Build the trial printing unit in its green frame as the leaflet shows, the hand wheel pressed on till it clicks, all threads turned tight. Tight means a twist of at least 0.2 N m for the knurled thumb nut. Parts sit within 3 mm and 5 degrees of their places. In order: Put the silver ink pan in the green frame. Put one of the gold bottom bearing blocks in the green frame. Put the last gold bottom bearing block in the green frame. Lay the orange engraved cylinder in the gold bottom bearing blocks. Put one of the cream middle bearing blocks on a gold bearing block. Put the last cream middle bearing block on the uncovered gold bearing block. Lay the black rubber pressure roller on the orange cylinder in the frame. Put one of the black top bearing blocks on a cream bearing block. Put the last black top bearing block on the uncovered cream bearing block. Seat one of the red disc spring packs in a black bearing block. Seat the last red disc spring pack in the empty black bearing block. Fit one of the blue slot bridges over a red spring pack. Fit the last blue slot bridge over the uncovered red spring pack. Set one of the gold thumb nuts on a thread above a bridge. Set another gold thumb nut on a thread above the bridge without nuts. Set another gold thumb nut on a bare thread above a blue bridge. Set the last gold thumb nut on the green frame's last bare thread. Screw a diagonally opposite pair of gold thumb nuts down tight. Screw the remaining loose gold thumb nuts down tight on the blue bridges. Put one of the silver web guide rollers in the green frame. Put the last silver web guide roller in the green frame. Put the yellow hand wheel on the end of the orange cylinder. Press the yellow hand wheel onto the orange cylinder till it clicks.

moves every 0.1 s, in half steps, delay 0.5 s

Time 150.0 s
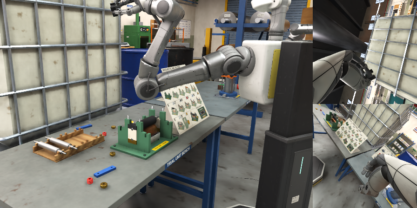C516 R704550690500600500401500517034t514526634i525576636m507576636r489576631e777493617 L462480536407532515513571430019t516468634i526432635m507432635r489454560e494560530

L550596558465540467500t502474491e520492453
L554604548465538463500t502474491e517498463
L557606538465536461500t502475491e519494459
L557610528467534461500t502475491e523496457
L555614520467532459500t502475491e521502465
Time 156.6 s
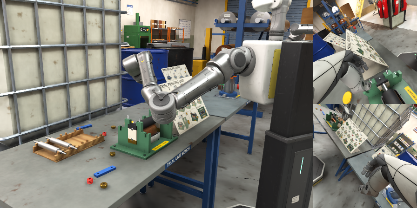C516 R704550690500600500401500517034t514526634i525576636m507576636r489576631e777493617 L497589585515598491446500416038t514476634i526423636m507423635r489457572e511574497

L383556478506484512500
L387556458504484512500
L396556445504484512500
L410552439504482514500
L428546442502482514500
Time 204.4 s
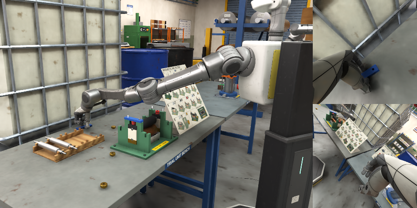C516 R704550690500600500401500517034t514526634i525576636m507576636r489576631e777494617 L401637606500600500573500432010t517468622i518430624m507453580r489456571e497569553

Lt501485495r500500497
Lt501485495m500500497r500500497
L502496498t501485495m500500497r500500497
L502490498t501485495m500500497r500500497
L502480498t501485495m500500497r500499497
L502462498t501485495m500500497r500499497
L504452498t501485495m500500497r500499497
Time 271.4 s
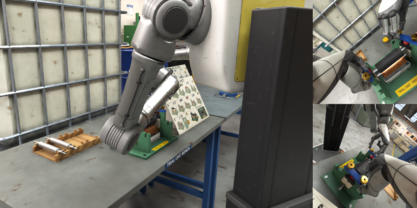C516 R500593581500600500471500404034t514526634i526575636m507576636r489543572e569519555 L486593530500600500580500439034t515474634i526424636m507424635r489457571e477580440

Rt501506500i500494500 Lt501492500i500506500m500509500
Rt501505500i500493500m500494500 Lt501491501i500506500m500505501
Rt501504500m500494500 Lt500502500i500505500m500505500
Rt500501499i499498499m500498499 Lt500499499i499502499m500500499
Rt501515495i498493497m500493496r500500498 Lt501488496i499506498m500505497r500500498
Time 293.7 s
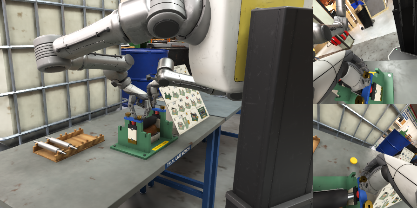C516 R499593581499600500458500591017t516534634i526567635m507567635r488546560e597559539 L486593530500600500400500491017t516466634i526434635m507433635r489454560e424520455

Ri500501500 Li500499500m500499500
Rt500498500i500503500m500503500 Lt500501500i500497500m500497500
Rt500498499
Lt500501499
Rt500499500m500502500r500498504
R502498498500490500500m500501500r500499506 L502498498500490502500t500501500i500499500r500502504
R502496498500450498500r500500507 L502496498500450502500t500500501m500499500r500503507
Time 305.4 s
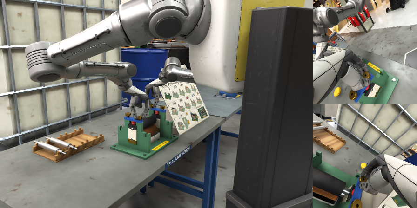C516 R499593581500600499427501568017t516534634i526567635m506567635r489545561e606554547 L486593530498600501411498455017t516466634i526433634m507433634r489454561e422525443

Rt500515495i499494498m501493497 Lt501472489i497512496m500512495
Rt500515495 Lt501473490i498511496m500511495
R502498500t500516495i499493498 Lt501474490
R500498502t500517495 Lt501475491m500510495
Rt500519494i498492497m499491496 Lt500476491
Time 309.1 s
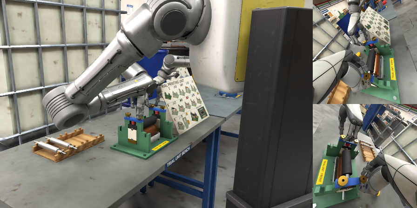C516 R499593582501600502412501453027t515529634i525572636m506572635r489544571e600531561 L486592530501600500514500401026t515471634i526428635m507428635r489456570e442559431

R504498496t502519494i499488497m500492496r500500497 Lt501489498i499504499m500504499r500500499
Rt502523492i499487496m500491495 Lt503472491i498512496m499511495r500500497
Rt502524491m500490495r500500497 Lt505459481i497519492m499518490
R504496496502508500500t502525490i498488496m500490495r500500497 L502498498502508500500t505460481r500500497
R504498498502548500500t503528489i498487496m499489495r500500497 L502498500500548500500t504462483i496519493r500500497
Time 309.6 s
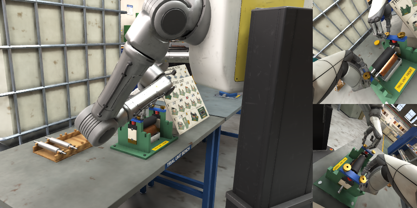C516 R499593581499600500449499414021t515532634i525571636m506568636r489544571e580524558 L486593530500600500563500423022t515469634i526432635m507432635r489456571e460572438

R504498498500592500500t503530488i497485495m499487495r500500497 L502498500500592500500t504464483i496518493m499517492r500500497e403432459
R504498498500612502500t503531487m499488495r500501497 L502498500500612500500t503466485i496516494m499515493r500500497
R504498496500614502500t503528488m500489495r500501497 L502498500500614500500t503471488i498514495m500513495r500499497
R502498494500612504500t502526489i498486495m500491495r500501497e579558483 L502498500500612498500t502473490m501512496r500499497
R502498494500612504500t502525490i498487495m500491496 L502498500500612496500t502475491i499513496m501511496r500499497
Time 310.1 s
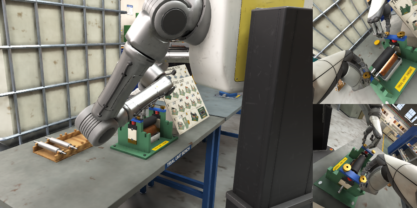C516 R499593581500600500447500415017t516534634i526568635m507566634r489544567e581524559 L486593530500600500562500421016t516466633i527434635m506434634r489456568e459571437

R500498494502612504500t502524491i498488496m500492497r500501498 L502498498500614496500t501475491i498511496m500510496r500499497
R500498494502614504500t502525491 L502498498500614496500t501476492i498510497m500509496
R498496496502618504500t502526490r500501499 L500498498498616498500t501479493i498508497m500508497r500499498
R498496496502618502500t502526490i499487496m499492496r499501499 L500498500498616498500t501479493r500499499
R498496498504596500500t501515495i499493498m500495498r500501500 L502496500498596496500t500489497i499505498m500505498
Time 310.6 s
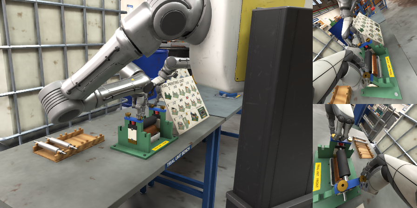C516 R499593582502600500401502489016t516534634i525568635m507565634r489545563e606535560 L486593530498600499477499403016t516466634i525434635m506434634r489455564e434549431

R496496498504554500500t500502500i500499500m500499500r500499500 L504496500498554496500t500499500i500501500m500501500r500500501
Rt500501500i499501500m501501500 Lt500501500m500500499r500501501
Rt500501500i500502500m500501500r500499500 Lt500501500i499500500
Rt500502499i500503500m500502500 L502498498500500500500i499500500m500499500
Rt500501499 Lt500501500i500499500m500499500
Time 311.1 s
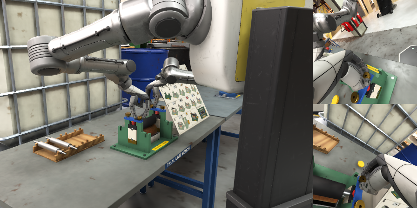C516 R500593581500600499438501578016t516534634i525568635m507565634r489546560e602555545 L486593530498600501405498468017t516467634i526433635m506434635r489454560e422520450

Rt500500499i500503500m500503500 Lt500503499i500496499m500496500
Ri500501500
Ri500499500 Lt500502500
Ri500499500 Li500499501r500501504
R504498498500480500500 L504498498500480500500t500499501m500499501r500501506
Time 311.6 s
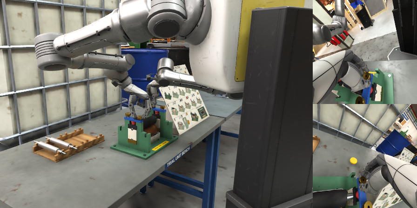C516 R499593581500600500458499591022t515530634i525569635m507566635r489545560e596558541 L486593530500600500400500491021t515470634i525432635m506433634r489454561e424519455

R504496498500436500500t500501499 L502496498500436502500r500502507
R504494500500400500500 L504496498500400500500r500501506e495550414
R504492500500384500500 L506494496502386498500i500499500r500501504e513592398
R504492500498384500500t500501500 L504496496502384498500
R504494502498386502500 L502498498504384500500m501500500r500500501
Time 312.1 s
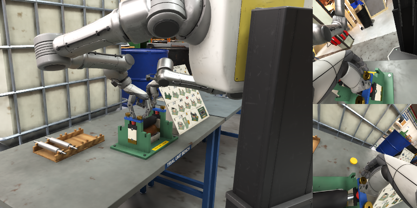C516 R499593581500600501458499591025t515529634i525570635m507569635r489545560e596558541 L486593530500600500400500491028t515472634i525428634m506429634r489455562e424519455

R504496504496388502500t500500501m500501500r500500502 L502500500504386502500r500500501
R504496504496388502500i500501500m500502500r500499506 L504500500504386502500
R502494502496390502500 L502498500502386502500
R500494498496386502500 L502500500502384502500
R498496496498382500500i500501500r500499506 L502502498500384504500t500498500i500501500m500501500
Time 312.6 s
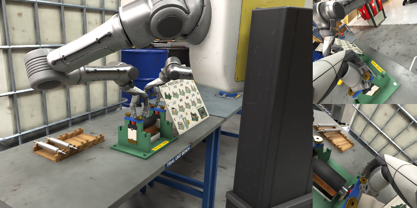C516 R499593581502600501406501533024t515530633i525570635m507569635r489545560e608545554 L486592529500600499436499423027t515471634i525428635m506428635r489457570e425533437

R498496494498414500500t500503500m500496500 L504502498500416504500t501495500i500504500m500505500
Rt501504500 L504500496500460504500t501494500i500505500
R504496496498492498500i500501500 Lt500499500i500505500m500505500
Rt500503500m500497500 L504498498t500495499i500501500m500502500
Ri500499500m500498500 Lt502482494i499507497m499508496r500499498
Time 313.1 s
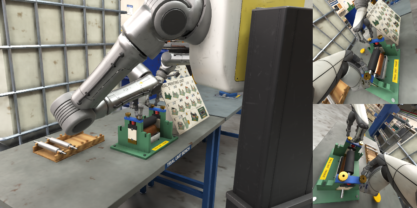C516 R499593582500600501421501439026t515529634i525572635m507571635r489544566e595527562 L486592530501600500530500405027t515471634i525428635m507428635r489457571e447563432

Rt501515495i499492498m500493497r500501498 Lt503470489i498513495m499514493r500500497
Rt502520494i499490498m500491496r500500497 Lt503469488i498514495m499515493r500500497
R504498496500502500500t502520493r500500497 L502498500500504500500t503468487i498514495r500500497
R502498496502538500500t502523491i499490497m499488495r500500497 L502498500500538500500t503469487m499514493r500500497
R504498496502586500500t503528489i499488496m499487494r500500497 L502498500500584500500t503469488m499514494r500500497e407438461
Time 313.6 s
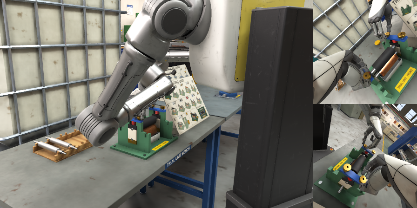C516 R499593581500600500449500414022t516532634i525573635m507568635r489543571e580523559 L486593530500600501564501423021t515469635i525431636m507432636r489457571e460571438

R506498496500612502500t503531487i498486496m499486494r500500497 L502496500500610500500t503470488i498512496m499513494r500499497
R504498496500614504500t504535485i498484495m499485493r500500497e610554500 L502496500500616500500t502472489i498511496m500512495r500499497
R502498494500612504500t504537482i497483494m499483492r500501497e583574477 L502498500500614498500t502473490m500511495r500499497
R500498494500612504500t504536483m499484492r500501497 L502496498500612496500t502474490i499510497r500499497
R500498494500612504500t503532486i498486495m500488494r500501497e522592445 L502496498500612496500t502475491i499509497m500510495
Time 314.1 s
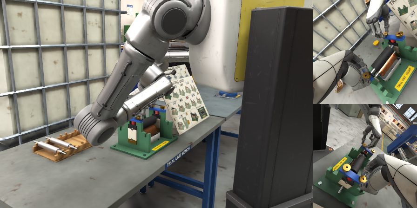C516 R499593582501600501441501419017t516534633i525569635m507566634r489544568e583524560 L486593530500600500556500417017t516467634i525433634m507434635r489456567e457570436

R498498494502612504500t503530487i498487495m500490495r500501498 L502498500500612496500t502475491r500499498
R498498494502612502500t502527489i499489496m501491496 L500498500500612496500t501476491m500510496r500499499e465388587
R496496496502614502500t502525490i498490497m500492496r500502499 L500496500498612498500t501476491
R496496496504606502500t501518494i499493498m500494498r500501499 L502496500498604498500t501483494i499507498m499507497
R496496496504568500500t500506498i499498499m499498499r500499500 L504494500498568496500t500495499i500502499m500503499
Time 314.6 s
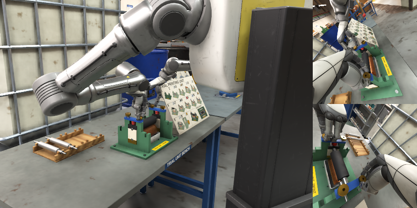C516 R500593582502600500400502504015t516535634i525569635m506563634r489544563e608538558 L486593530498600499462499408017t516467634i525433634m506434635r489455562e430543432

Rt500501500i500501500m499500500 Lt500501500i500501500m500500499r500501500
R496496498502504500500t500501500m500501500r500499501 Lt500501500i500499500
Rt500501500i500502501 Lm500499500
Ri500502500m501501499 Lt500501500i500499500m500499500
R500498498t500500499i500503500m500503499 L502498498t500502500i500497500m500497500
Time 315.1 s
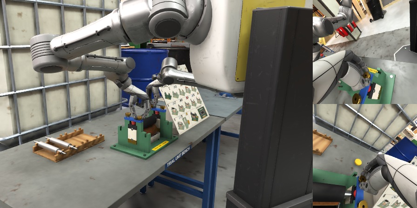C516 R500593581500600499447501585016t516534634i525568634m506564634r489546560e599558542 L486593530498600501402498479017t516466634i525433635m507433635r489454560e423519452

Ri500502500
Ri500501500 Li500499500
Rt500501499i500498500 Lt500501500r500501504
R504498498500490500500 L502498498500490500500i500500501m500499501r500501506
R504496500500450500500i500497500e537478533 L502498498500450502500i500499501r500501508
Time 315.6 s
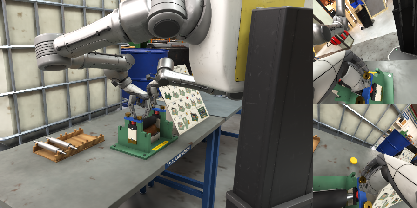C516 R499593581500600500458500591022t515530635i525570635m506566634r489545561e596559540 L486593530500600500400500491022t515470634i526432635m507432635r489455560e424519455

R504494500500410500500i500503501m501503501r500498510 L502496498500410502500m500499501r500501506e490534424
R504492500500388500500t500505500i500501501m501500501r500499509 L504494496502388500500t500499500i500499500r500501505e505578400
R504494500500382502500t501510499i500499500m501498500r500500504 L506496496504384498500
R504494500498384502500t501512498i500496499m500496499r500500497 L504498498504384500500
R504494504496388502500t500498501i500501500m500503501r500500502 L504498500504386500500e572632446
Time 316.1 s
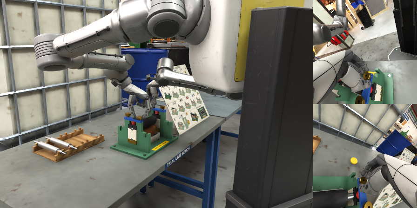C516 R499593581500600500455500589024t515529633i525570634m506568634r489545561e596559540 L486593530500600500401500489026t515471634i526430635m507429634r489456564e423519455

R502496504496390502500t499495501m500504501e455416543 L502500502504386502500
R500494504498390502500t499494501i500503501m501505501 L502500500502386502500
R500496498498386502500t499497500m500502500 L502500500502386502500
R500496498498380500500t500499500 L502502498502382502500
R500498496496402500500t501506500i500496500m500496500 L504502496500404504500i500504500m500504500
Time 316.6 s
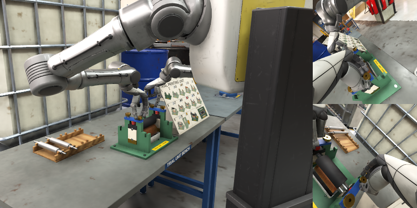C516 R499593581502600502402501519020t516533634i525569635m507569634r489544568e609542556 L486592529500600499447499415026t515471634i526428636m507428635r489457571e426537434

R498494494496448500500i500499500m500495500 L504500496500448504500i500506500m500505500
Rt501506500 Lm500505500
R504496496t500501500m500495500 L504498498t501494499i500502499m500502499
Rt501513496i499491498m500495498r500500499 L504498498498500502500t502480495i498508497m500507496r500499498
Rt503526490i498485496m500490495r500500497 Lt503468488i498514494m499513493r500500497
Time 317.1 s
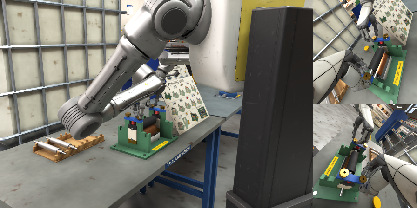C516 R499593582500600502431501428029t515528634i525573636m507573635r489544571e590526561 L486592530502600501544500410027t515471634i526428636m507428635r489457571e452567434

Rt503527489m499490494 Lt503468487i497516494m499516493r500500497
Rt502525491m499490496r500500497 Lt503468487m499515493r500500497
R502496496500526500500t503527490i498486495m499489495r500500497 L502498500500526500500t503466485i497517494m499516493r500500497e466480491
R502496498502572500500t503529488i498484495m500488495r500500497 L502498500500572500500t503467485r500500497
R504498498502606500500t503532487m500488495r500500497 L502498500500604500500t503468486i498515494m500514493r500499497e385416458
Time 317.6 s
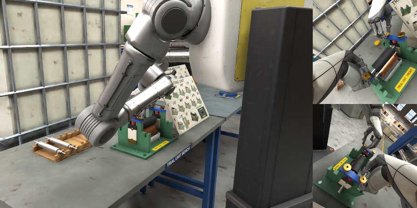C516 R499593581499600500449500414020t516533635i525570636m507567635r489544571e580523559 L486593530500600501563500423019t516468634i526433635m507432635r489457571e460572437

R504498498500614502500t503530488m500489495r500501497 L502496500502614500500t502471488i498513495m501512494r500499497
R502498496498612504500t502527490i498486496m500490496r500501497e589566483 L500498500500614498500t502474490i498512496m501511495r500499497
R502498496500612504500t502525490m500491496r500501497 L500498498500612498500t501475491i498511497m500510496r500499497
R500498496502612504500t502523492i498489496m500492497r500501497e532594447 L502496498500612496500t501476491i498510497
R500498496502612504500t502521492m500493497 L502498500500612496500t501477492m500509496r500499499
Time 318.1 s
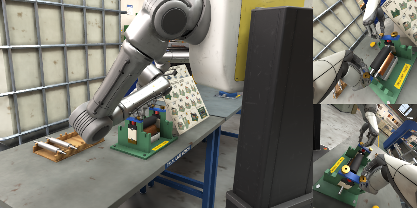C516 R499593581501600501432501427016t516534634i526568635m506566634r489544566e588526561 L486593530500600500545500411016t516466634i526434635m505434634r489457566e453567435

R500496496502612504500t501519494i498491497m500495498r500501499 L500498500500610496500t501478493i498509497r500498499e459382583
R498496498502614502500t501519494i498492498r500501499 L500498500498612498500t501479493m500508497
R498496498502614500500t502522492i498491497m500494497 L502496500498612498500t501478492
R498496498504582500500t502523492 L502494500498580496500t500478492i498510496m500509496
Rt502522493m500494498 L504496500498536496500t501476492i498511496m500510496
